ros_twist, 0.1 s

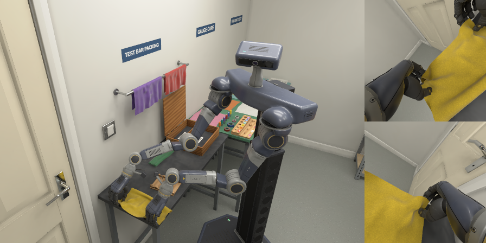R 700 -133 822, 9 4 -100, 90 43 10, 25, tips 15 27 124, 21 66 126, 4 67 125, -13 67 121, -28 69 109. L 565 38 820, -6 -2 -100, -95 -30 7, 24, tips 15 -27 124, 21 -66 126, 4 -66 125, -13 -67 121, -27 -69 109. Base. Camera 807 880 1831, -36 -80 -48, -91 41 1

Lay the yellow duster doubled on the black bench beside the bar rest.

right_twist: {linear: {x: 0.024, y: 0.014, z: 0.015}, angular: {x: 0.00, y: 0.00, z: 0.00}}
right_gripper: {position: 0.025}
right_thumb: {thumb_x: 0.000, thumb_y: 0.000, thumb_z: 0.000}
right_index: {index_x: 0.000, index_y: 0.000, index_z: 0.000}
right_middle: {middle_x: 0.000, middle_y: 0.000, middle_z: 0.000}
right_ring: {ring_x: 0.000, ring_y: 0.000, ring_z: 0.000}
right_little: {little_x: 0.000, little_y: 0.000, little_z: 0.000}
left_twist: {linear: {x: 0.031, y: 0.016, z: 0.015}, angular: {x: 0.00, y: 0.00, z: 0.00}}
left_gripper: {position: 0.025}
left_thumb: {thumb_x: 0.000, thumb_y: 0.000, thumb_z: 0.000}
left_index: {index_x: 0.000, index_y: 0.000, index_z: 0.000}
left_middle: {middle_x: 0.000, middle_y: 0.000, middle_z: 0.000}
left_ring: {ring_x: 0.000, ring_y: 0.000, ring_z: 0.000}
left_little: {little_x: 0.000, little_y: 0.000, little_z: 0.000}
cmd_vel: {linear: {x: 0.000, y: 0.000}, angular: {z: 0.00}}
